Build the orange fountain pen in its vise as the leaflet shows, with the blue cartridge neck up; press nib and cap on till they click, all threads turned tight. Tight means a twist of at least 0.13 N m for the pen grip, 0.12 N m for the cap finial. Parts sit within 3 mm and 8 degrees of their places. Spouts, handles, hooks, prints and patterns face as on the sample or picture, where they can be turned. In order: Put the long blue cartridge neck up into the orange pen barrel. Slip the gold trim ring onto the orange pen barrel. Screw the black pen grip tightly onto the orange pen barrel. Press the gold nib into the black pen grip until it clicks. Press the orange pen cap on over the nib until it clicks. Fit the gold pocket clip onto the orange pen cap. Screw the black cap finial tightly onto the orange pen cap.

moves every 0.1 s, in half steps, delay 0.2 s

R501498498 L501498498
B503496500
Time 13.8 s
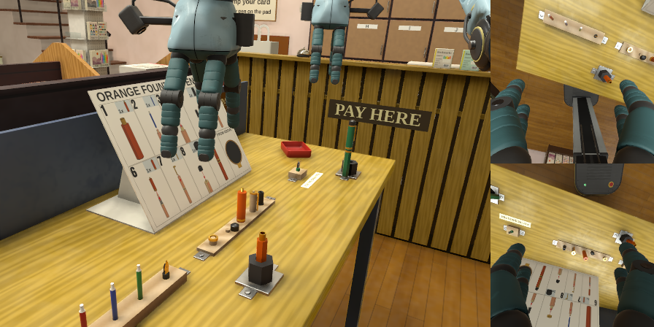C519 R538518438500600500483500401112t519434631i519566631m481566631r481434631e607451471 L490526354500600500517500599112t519566631i519434631m481434631r481566631e529483289

B511488500
L502500501 B522476500
R497504510 B531466500
B536460500
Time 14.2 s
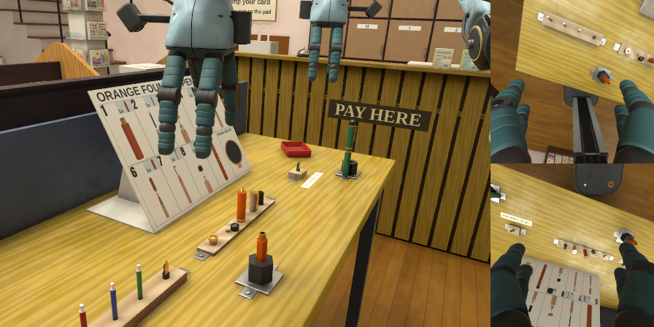C519 R537517440500600500483500401112t519434631i519566631m481566631r481434631e605451473 L488525356500600500517500599112t519566631i519434631m481434631r481566631e527483291

B537459500
B534462500
B527470501
B517481501
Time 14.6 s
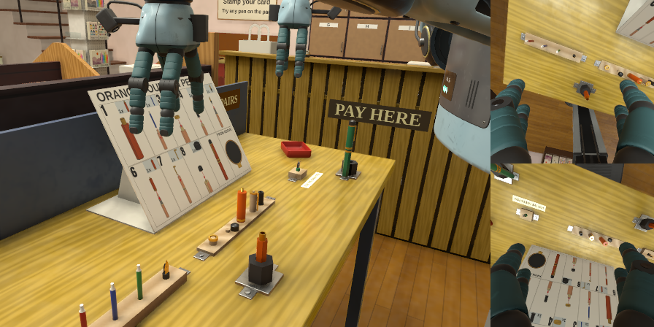C519 R521518464501600499483499401112t519434631i519566631m481566631r481434631e591451496 L473526380501600499517501599112t519566631i519434631m481434631r481566631e513483314

hold
hold
hold
hold
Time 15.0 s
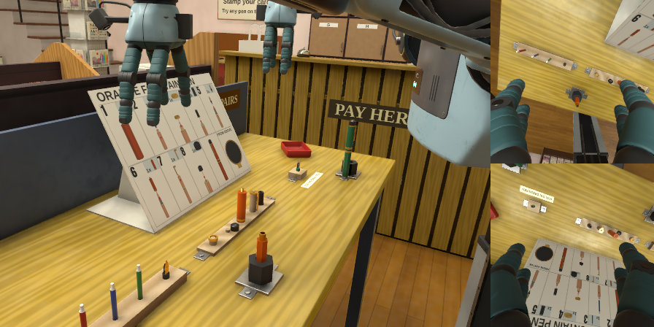C519 R519517468500600500483500401112t519434631i519566631m481566631r481434631e588451501 L471526384500600500517500599112t519566631i519434631m481434631r481566631e510483318

hold
hold
hold
hold
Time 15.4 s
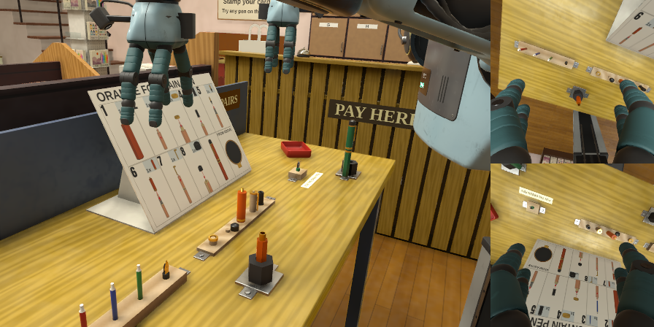C519 R519518468500600500483500401112t519434631i519566631m481566631r481434631e587451501 L470526384500600500517500599112t519566631i519434631m481434631r481566631e510483319

hold
hold
hold
hold
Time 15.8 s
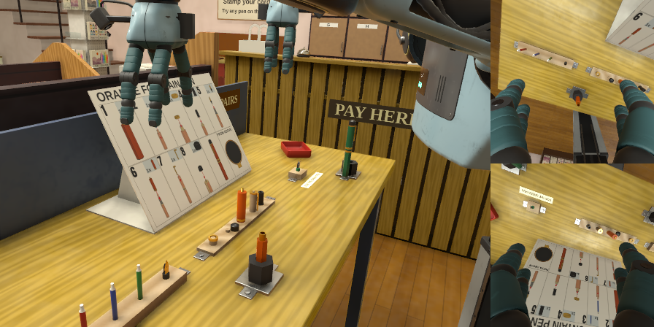C519 R519517468500600500483500401112t519434631i519566631m481566631r481434631e587451501 L471526383500600500517500599112t519566631i519434631m481434631r481566631e510483319

hold
hold
Re503478477
Re508460458
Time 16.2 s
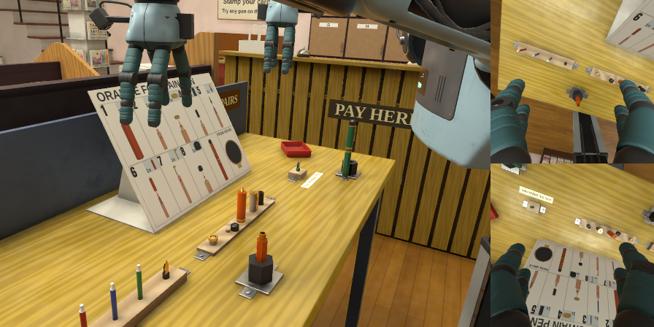C519 R519518468500600500483500401112t519434631i519566631m481566631r481434631e587451501 L470526384500600500517500599112t519566631i519434631m481434631r481566631e510483319

Re509448441
R517496501500482500500 L502502494t500488500i500512500m500512500r500488500
R545494508500448500500e535524530 L500506490
R574494516500414500500e556564571 L500510487t500489500i500511500m500511500r500489500
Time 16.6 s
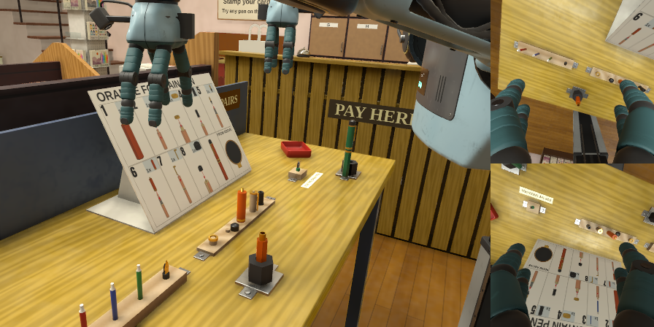C519 R519517468500600500485500401112t519434631i519566631m481566631r481434631e589445495 L471526383500600500517500599112t519564631i519436631m481436631r481564631e510483319

R596492521500390500500e571592587 L501514486t500489499i500510499m500510499r500490499
R608492525500378500500e576608581 L501518483t500489500i500511500m500511500r500489500
R615490523502372501500e577624574 L499522476t500489500i500511500m500511500r500489500
R611492522503378500500e566636565 L495528468t500488500i500512500m500512500r500488500
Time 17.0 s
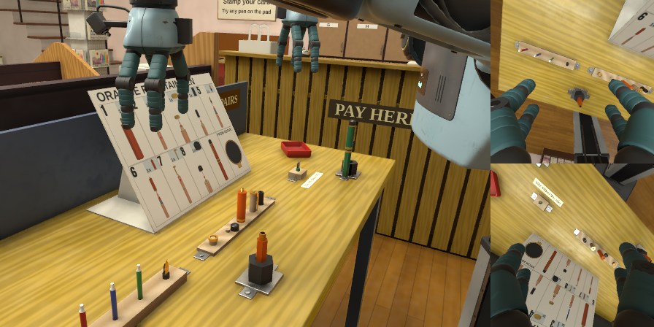C519 R533516471500600499539499408112t519434631i519566631m481566631r481434631e601458507 L470528381500600500517500599082t519548631i519450631m481450631r481550631e510484317

R600494519503388500500e560616540 L495532465t500488500i500511500m500511500r500489500
R577496516502414497500e549572516 L493536464t500488500i500511500m500511500r500489500
R548498508502448497500 L494538462t500488500i500512500m500512500r500488500
R524498502502476497500 L493540461t500488500i500512500m500512500r500488500
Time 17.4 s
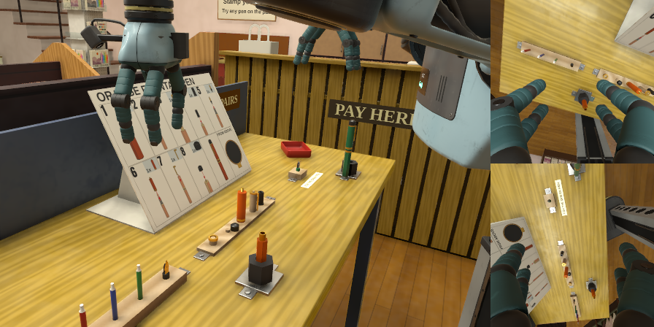C519 R549515475499600499586501449112t519434631i519566631m481566631r481434631e612478515 L469533376500600500517500599055t519534631i519463631m481463631r481537631e511486313

L493540461t500488500i500512500m500512500r500488500
L494540462t500489500i500513500m500513500r500488500
R503500500 L494540462t500495500i500511500m500511500r500489500
L496540463t500496500i500506500m500506500r500494500
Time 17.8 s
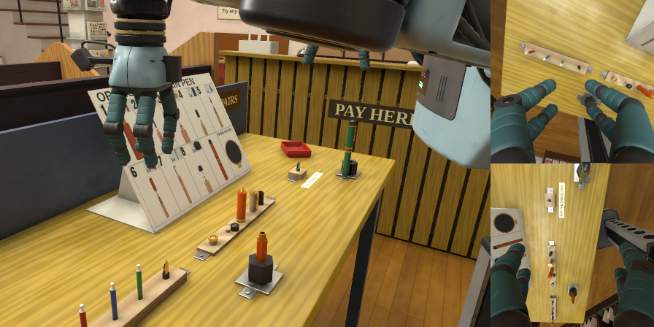C519 R552515475500600500591500458112t519434631i519566631m481566631r481434631e614479515 L468540370500600500517500599027t519520631i519476631m481476631r481524631e512490308

L496542466500502500500i500502499m500502499r500498499
L496544466t500494499i500506498m500506498r500494498
L493544467t500499500i500502500m500502500r500498500
L495544468
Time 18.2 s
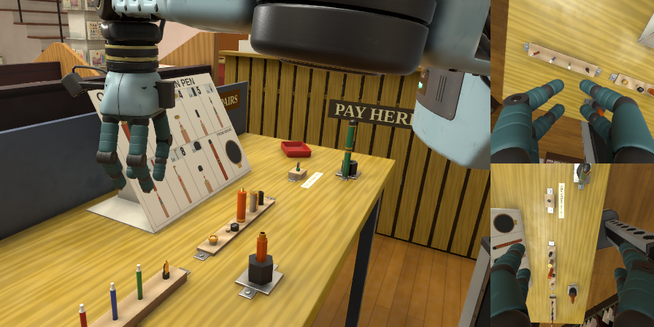C519 R552515475500600500591500458112t519434631i519566631m481566631r481434631e614479515 L467547365500600500518500598016t519515631i519483631m481483631r481518631e514493304

L495544468t500502500
L497546469
L498546470
L497546472
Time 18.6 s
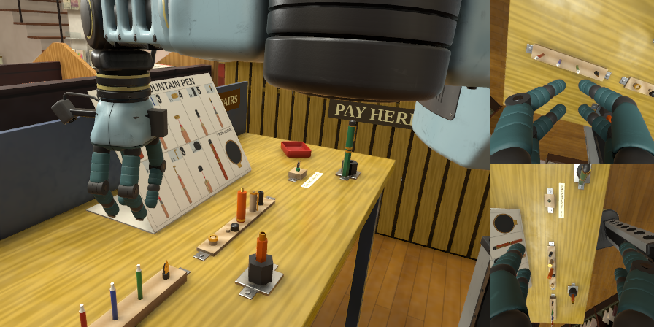C519 R552515475500600500591500458112t519434631i519566631m481566631r481434631e614479515 L465555360501600500518500598015t519515631i519484631m481484631r481516631e515496301

L497548475
L498548478
L498548480
L498544483
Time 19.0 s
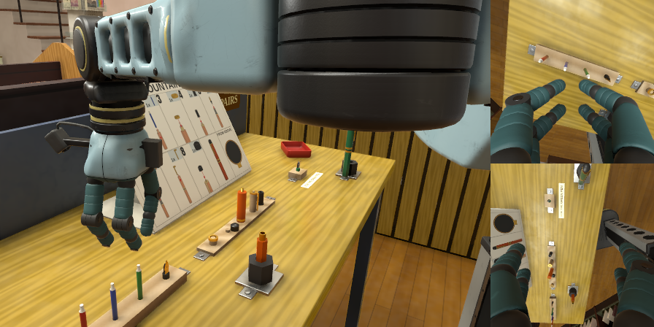C519 R552515475500600500591500458112t519434631i519566631m481566631r481434631e614479515 L465563355501600500518500598015t519516631i519484631m481484631r481516631e516499300

L500540487
L501536493
L501530496
L502526497
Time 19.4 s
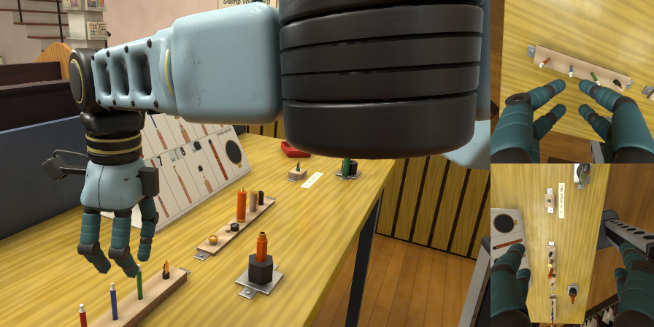C519 R552515475500600500591500458112t519434631i519566631m481566631r481434631e614479515 L464570353501600500518500598015t519516631i519484631m481484631r481516631e516502299

L502520497
L501514498
L501508498
hold
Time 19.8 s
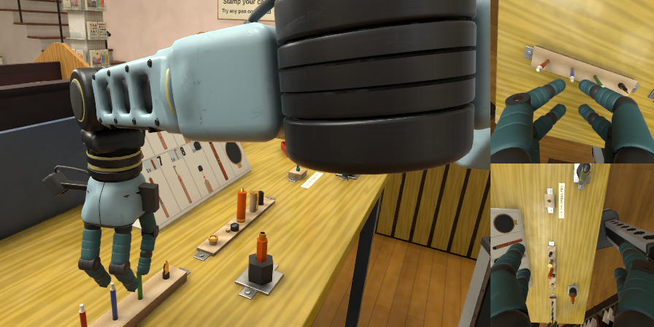C519 R552515475500600500591500458112t519434631i519566631m481566631r481434631e614479515 L464574353500600500518500598015t519516631i519484631m481484631r481516631e516503299

hold
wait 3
R504498501 L504498498
R507498501
L504498498
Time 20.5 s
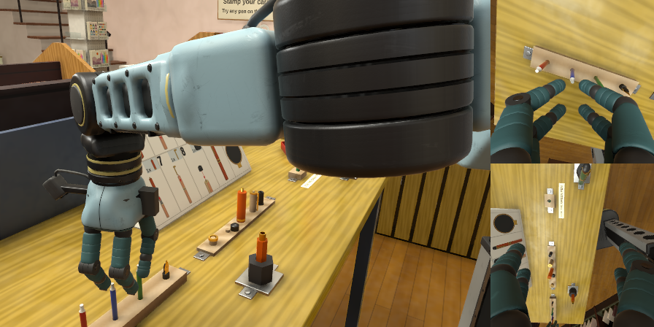C519 R552515475500600500591500458112t519434631i519566631m481566631r481434631e614479515 L464574353500600500518500598015t519516631i519484631m481484631r481516631e516503299

hold
hold
hold
L503506500
L503514500
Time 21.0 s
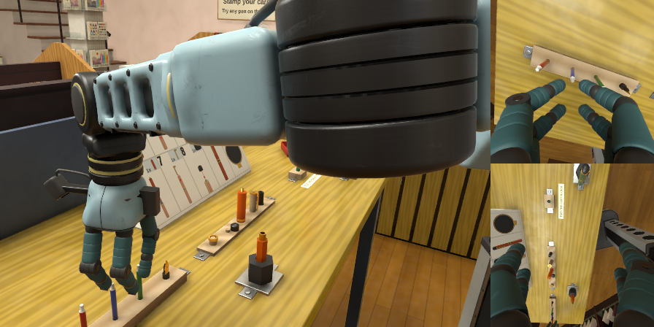C519 R552515475500600500591500458112t519434631i519566631m481566631r481434631e615479515 L464574353500600500518500598015t519516631i519484631m481484631r481516631e516503299

L503520500
L502520501
L500516500
L501512498
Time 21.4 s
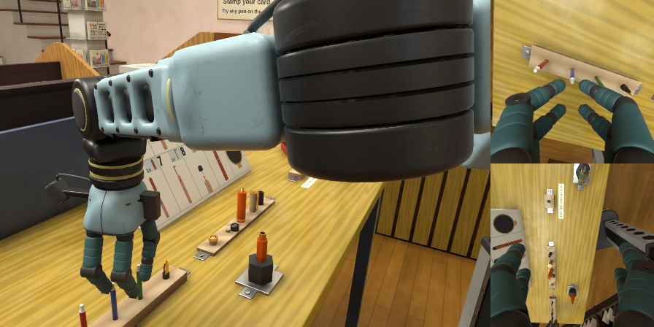C519 R552515475500600500591500458112t519434631i519566631m481566631r481434631e615479515 L464576353500600500518500598015t519516631i519484631m481484631r481516631e516504299

hold
L503502500
hold
hold
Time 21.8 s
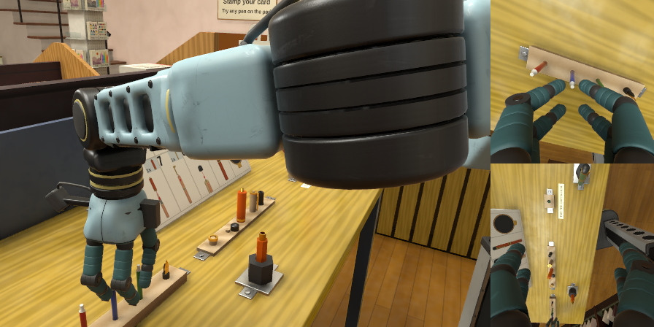C519 R552515475500600500591500458112t519434631i519566631m481566631r481434631e615479515 L464578353500600500518500598015t519516631i519484631m481484631r481516631e516505300

Lt500495500i500506500m500506500r500495500
hold
Lr500494500
Lt500495500i500506500m500506500r500494500
Lt500495500i500506500m500506500r500494500
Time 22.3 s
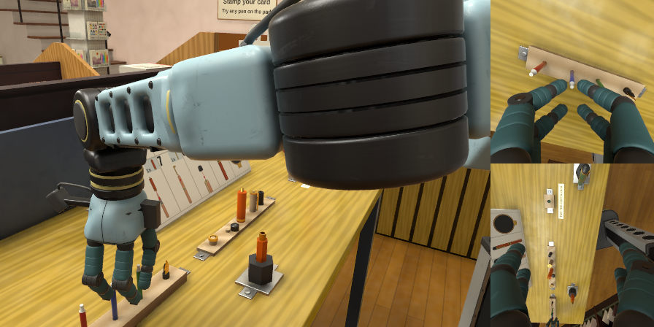C519 R552515475500600500591500458112t519434631i519566631m481566631r481434631e615479515 L464579353500600500518500598007t519512631i519488631m481488631r481513631e516505300

Li500506500m500506500r500494500
Lt500499499i500503498m500502499r500498499
Lt500497498i500506496m500504497r500496497
hold
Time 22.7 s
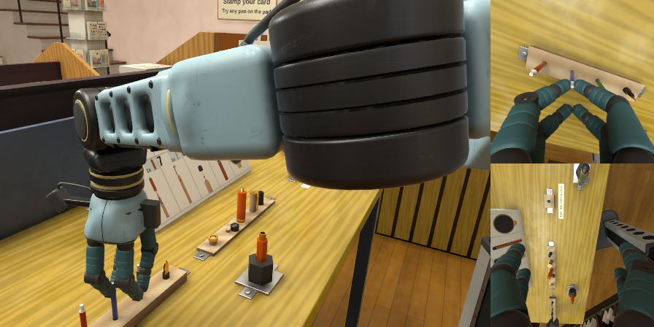C519 R552515475500600500591500458112t519434631i519566631m481566631r481434631e615479515 L464578353500600500518500598001t519509632i519491632m481493632r481507632e516505300

Lt500495499i500507498m500506498r500494498
L503490500t500495499
L503472500
L510452503e505478491
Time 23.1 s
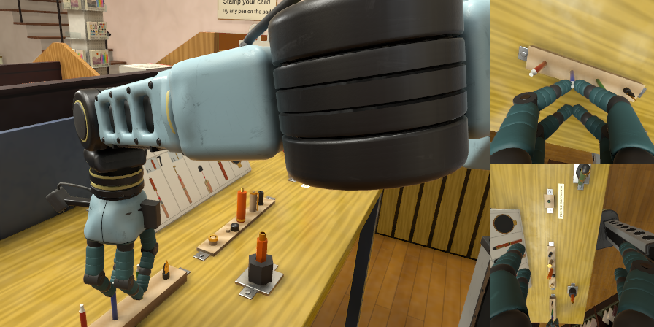C519 R552515475500600500591500458112t519434631i519566631m481566631r481434631e615479515 L464578353500600500518500598000t519508631i519492631m481494631r481507630e516505300

L526436513e504468488
L548430526
L573430540
L592434551
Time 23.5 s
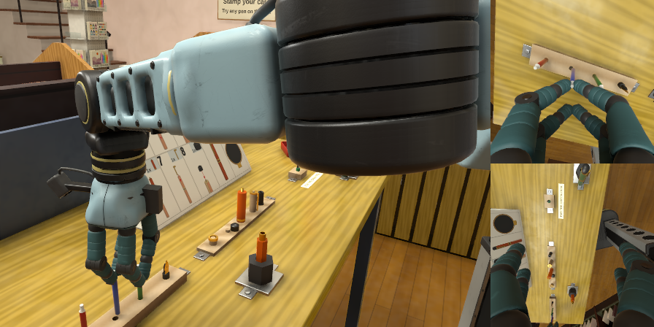C519 R552515475500600500591500458112t519434631i519566631m481566631r481434631e615479515 L466571354500600500518500598000t519508631i519492632m481494631r481507631e517501298

L603442557
L609450562
L611458563
L612464564
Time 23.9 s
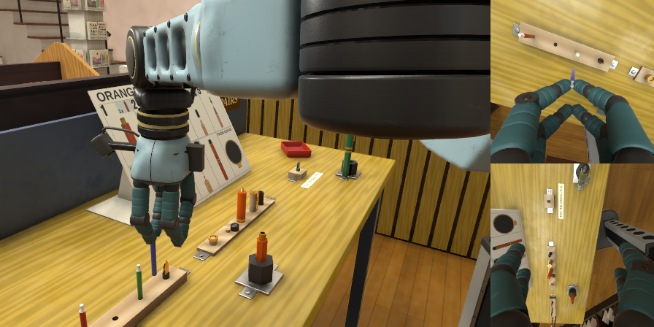C519 R552515475500600500591500458112t519434631i519566631m481566631r481434631e615480515 L481560363499600500518500598000t519508631i519492632m481494631r481507631e518497296

L614468566
L614476563
L609484559
L591496550
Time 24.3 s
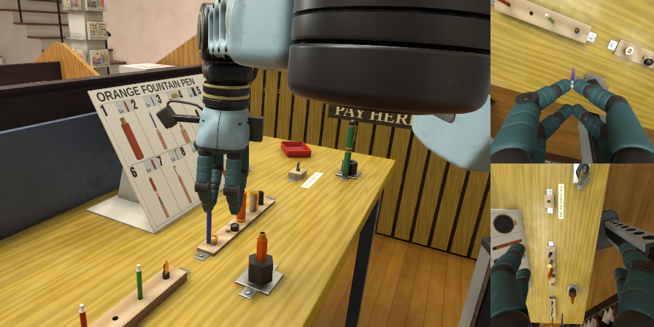C519 R552515475500600500591500458112t519434631i519566631m481566631r481434631e615480515 L496555372499600500518500598000t519508631i519492632m481494631r481507631e517495298

L568510537
L542516524
L522514510
hold
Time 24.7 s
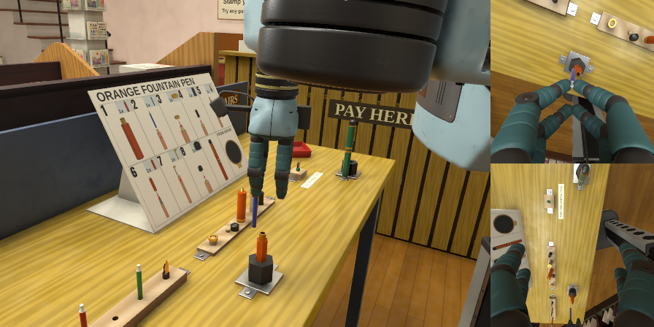C519 R552515476500600500591500458112t519434631i519566631m481566631r481434631e615480515 L513554381500600499518501598000t519508631i519492632m481494631r481507631e513495306

hold
hold
hold
L503500500497500500500
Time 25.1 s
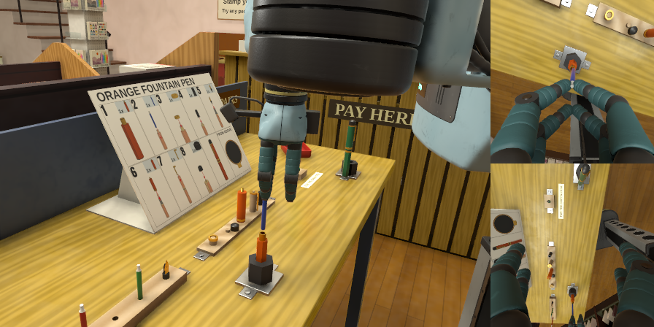C519 R552515475500600500591500458112t519434631i519566631m481566631r481434631e615480515 L514556382500600500518500598000t519508631i519492632m481494631r481507631e513495306

L503502500493500499500
hold
L501502498
L501502498
L501504498
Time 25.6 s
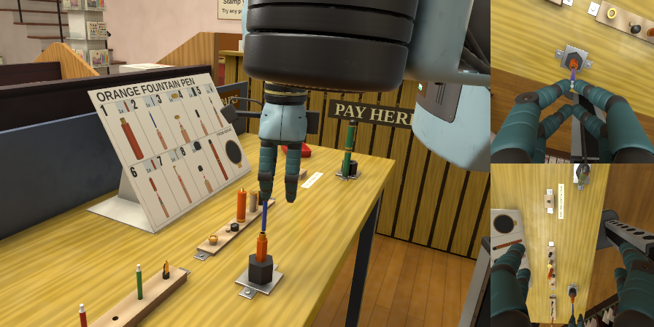C519 R552515476500600500591500458112t519434631i519566631m481566631r481434631e615480515 L515556382501600497518503598000t519508631i519492632m481494631r481507631e512495308

L502508497e500494500
L501512498e499498502
L501518498
L502524497
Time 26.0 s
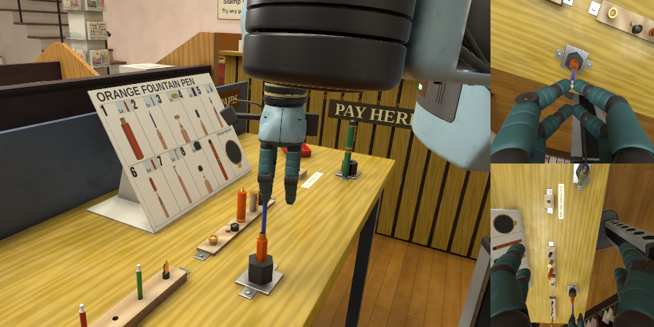C519 R552515475500600500591500458112t519434631i519566631m481566631r481434631e615479515 L514557382500600497518503598000t519508631i519492632m481494631r481507631e512495308

L502528497
L501530498
L501530498
L501532498
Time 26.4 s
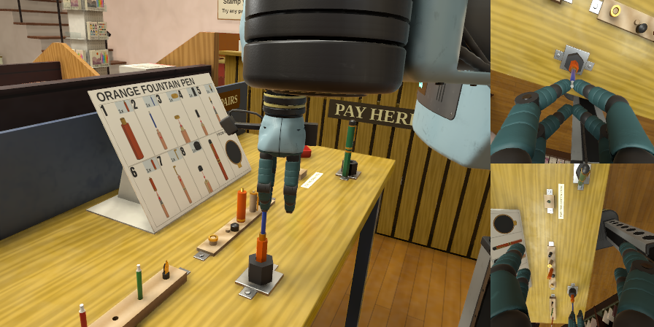C519 R552515475500600500591500458112t519434631i519566631m481566631r481434631e615479515 L514561382501600497518503598000t519508631i519492632m481494631r481507631e511497308

L501530498
L503530500
L504530498
L502530497
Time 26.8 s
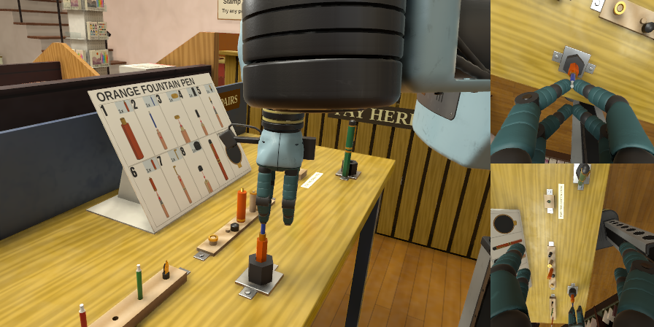C519 R552515475500600500591500458112t519434631i519566631m481566631r481434631e615479515 L514567382501600496518503598000t519508631i519492632m481494631r481507631e511499309

L501524498
L501518498
hold
hold
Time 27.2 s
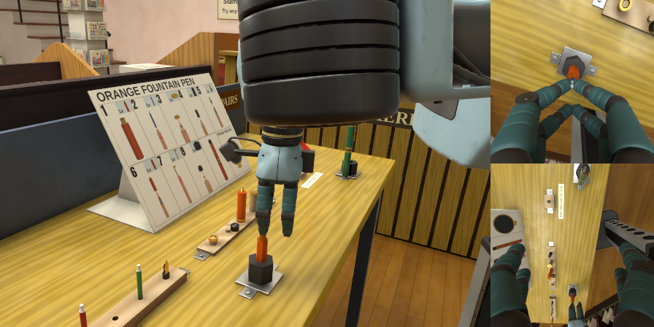C519 R552515475500600500591500458112t519434631i519566631m481566631r481434631e615479515 L514571382501600496518503598000t519508631i519492632m481494631r481507631e511501309

hold
L501500498
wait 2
Lt500498499i500504498m500503499r500497499
L501498498t500501500i500500501m500501500r500501500
L502496497t500502500i500498500m500498500r500502500
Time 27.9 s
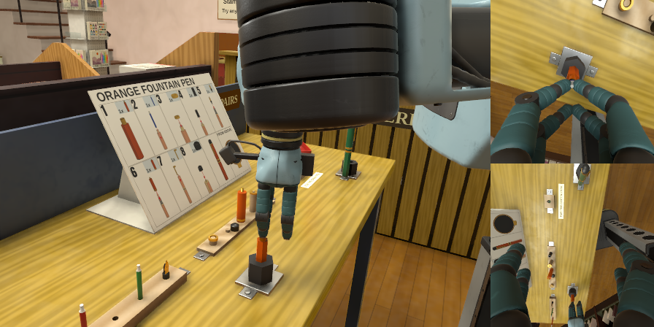C519 R552515475500600500591500458112t519434631i519566631m481566631r481434631e615479515 L514572382501600497518503598000t519508631i519492632m481494631r481507631e511501309

L501492498t500504500i500496500m500496500r500504500
L501476498t500510500i500489499m500489500r500510500
L499460502t500513500i500487499m500485500r500513500
L486460517502502501500t500510500
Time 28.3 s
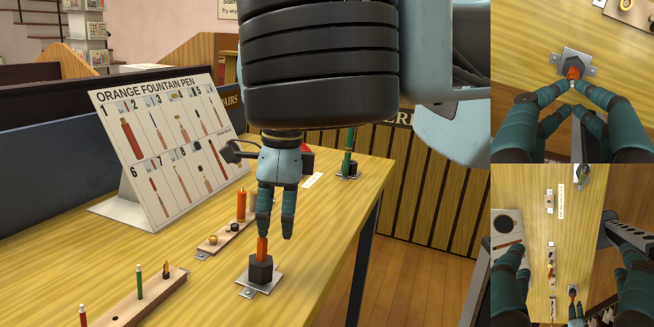C519 R552515475500600500591500458112t519434631i519566631m481566631r481434631e615479515 L514570382500600497518503598009t519513632i519488632m481490632r481511631e511501309

L468474536502504501500i500495499
L447502560
L430526577503504500500
L421552586504506501500
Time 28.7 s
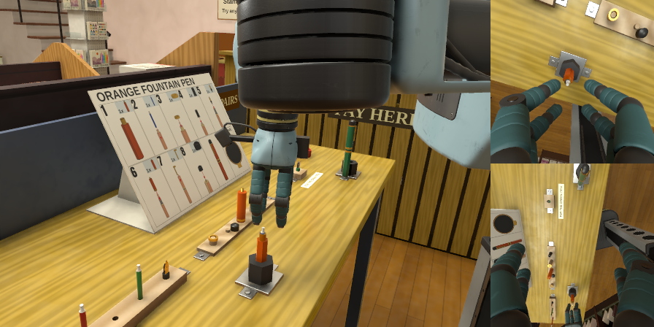C519 R552515475500600500591500458112t519434631i519566631m481566631r481434631e615479515 L511566386500600497519503598028t519522632i519478631m481478632r481521631e510499311

L421570586
L434588573506506502500
L448598556
L469594532505504504500
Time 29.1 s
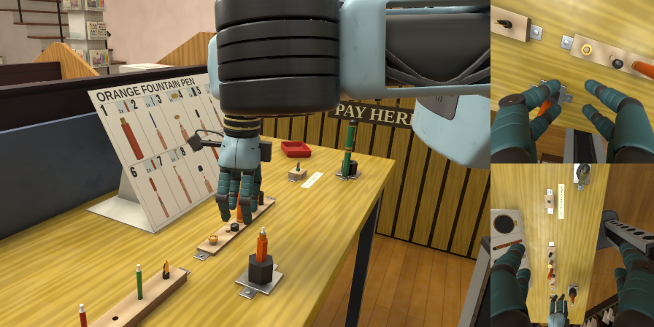C519 R552515476500600500591500458112t519434631i519566631m481566631r481434631e615479515 L497576402501600498522502598028t519523632i519478631m481478632r481522631e506505328

L486580514
L498552503
hold
hold
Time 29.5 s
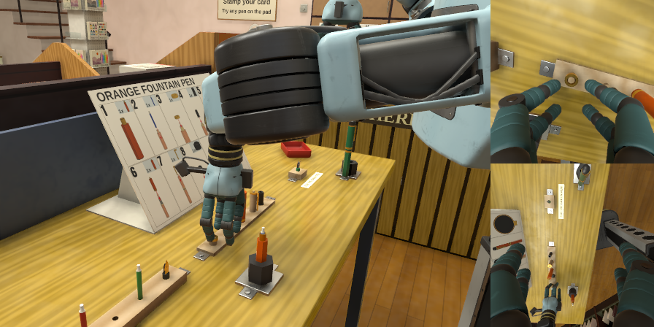C519 R552515476500600500591500458112t519434631i519566631m481566631r481434631e615479515 L493590406500600499523500597028t519523632i519478631m481478632r481522631e507512334

hold
hold
Lt500494500i500505500m500506500r500494500
hold
Lt500494499m500506499
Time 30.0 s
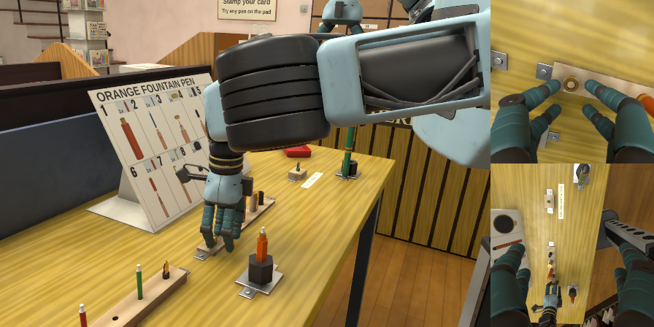C519 R552515476500600500591500458112t519434631i519566631m481566631r481434631e615479515 L493591406499600500524500597028t519523632i519478631m481478632r481522631e507513334

Lt500494499i500505500m500506499r500494499
Lt500494500i500505500m500506500r500494500
Li500505500
Lt500501500i500500499m500504500r500495500
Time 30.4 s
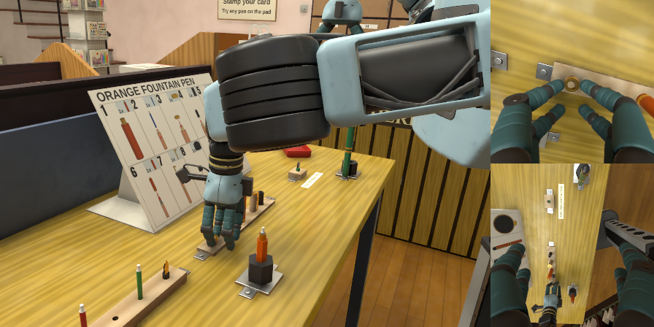C519 R552515476500600500591500458112t519434631i519566631m481566631r481434631e615479515 L493591406499600500524500597017t519516631i519483631m481484631r481516631e507513334

Li500500499m500505500r500495500
Lm500505500r500494500
Lm500505500r500495500
Lm500505500r500496500
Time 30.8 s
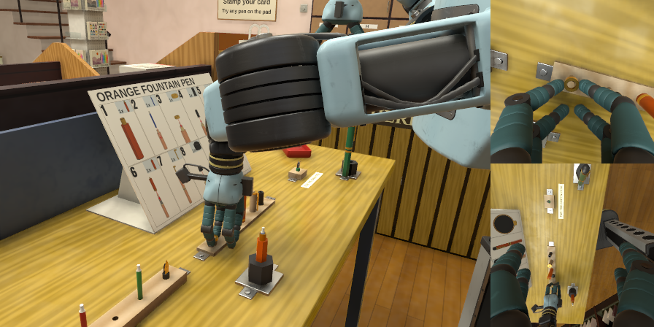C519 R552515476500600500591500458112t519434631i519566631m481566631r481434631e615479515 L493591406499600500524500597016t519516631i519483631m481490631r481509631e507513334

Lt500496499i500505499m500505498r500496498
Lt500493498i500509497m500508496r500492496
hold
L501496498t500494498i500509497r500492496
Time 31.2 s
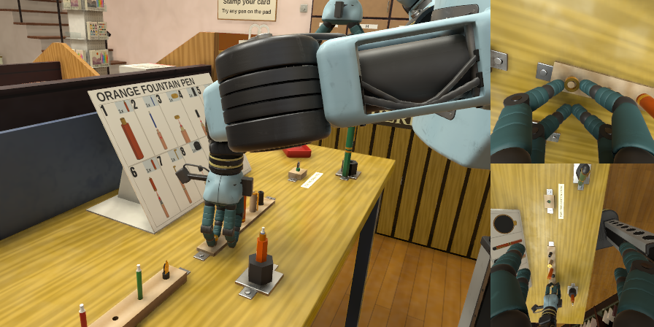C519 R552515476500600500591500458112t519434631i519566631m481566631r481434631e615479515 L493591406499600500524500597015t519515631i519484631m481493631r481506632e507513334

L502482497
L505460494497500500500e495472496
L518434481492500501500
L532416467488500503500
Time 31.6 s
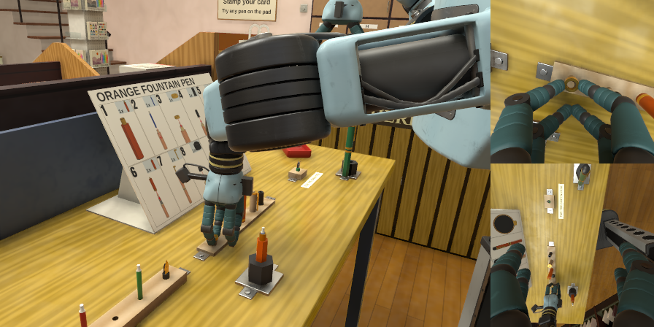C519 R552515476500600500591500458112t519434631i519566631m481566631r481434631e615479515 L493589406499600500523500597013t519514631i519484631m481493631r481505631e507511334

L551410449485500503500
L564410433482500503500
L575420422482500503500
L579432417479500504500
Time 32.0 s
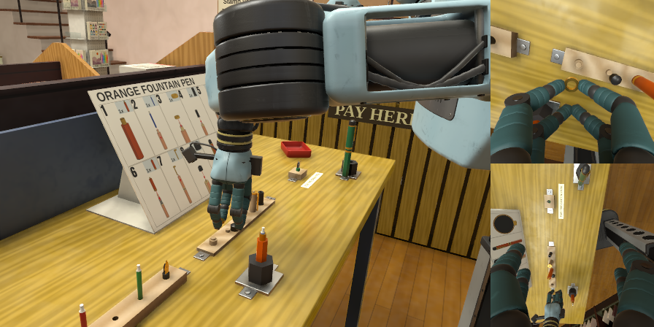C519 R552515476500600500591500458112t519434631i519566631m481566631r481434631e615479515 L497578402498600495523505597013t519514631i519484631m481493631r481505631e506505330

L575454422482500503500
L564476433483500502500
L543504453
L525524472493500499500
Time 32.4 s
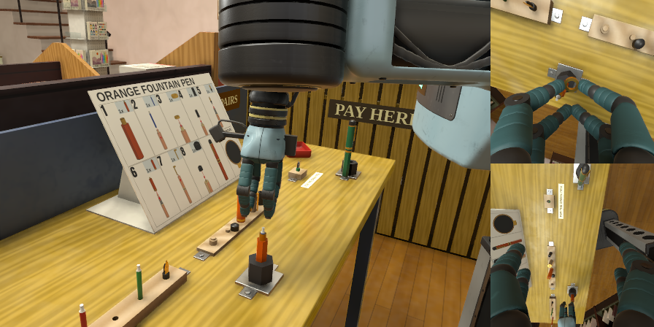C519 R552515475500600500591500458112t519434631i519566631m481566631r481434631e615479515 L511566388495599484523517596013t519514631i519484631m481493631r481505631e507497321

L511526486
hold
L504504498498500499500
hold
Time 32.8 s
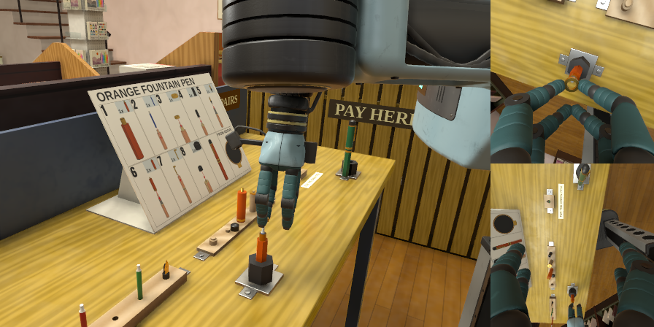C519 R552515476500600500591500458112t519434631i519566631m481566631r481434631e615479515 L514569383494598480523520595013t519514631i519484631m481493631r481505631e507498320

hold
hold
L502506497502500501500
L502514497
